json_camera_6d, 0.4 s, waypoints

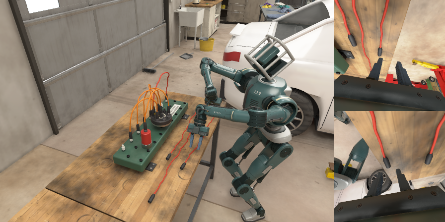R 349 -23 1753, 28 49 83, -87 -23 43, 36. L 156 198 1344, -19 98 8, 89 21 -41, 36. Base. Camera 990, -2 -85 -53
{"right": {"position": [0.349, -0.023, 1.753], "rotation": [-0.400, 0.840, -0.367, -0.874, -0.229, 0.428], "gripper": 0.036}, "left": {"position": [0.156, 0.198, 1.344], "rotation": [0.421, 0.013, 0.907, 0.886, 0.206, -0.415], "gripper": 0.036}, "base": [0.000, 0.000, 0.000]}

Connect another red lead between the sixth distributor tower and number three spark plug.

{"right": {"position": [0.354, -0.014, 1.745], "rotation": [-0.399, 0.833, -0.382, -0.879, -0.230, 0.418], "gripper": 0.036}, "left": {"position": [0.108, 0.238, 1.350], "rotation": [0.414, 0.009, 0.910, 0.888, 0.217, -0.406], "gripper": 0.036}, "base": [0.000, 0.000, 0.000]}
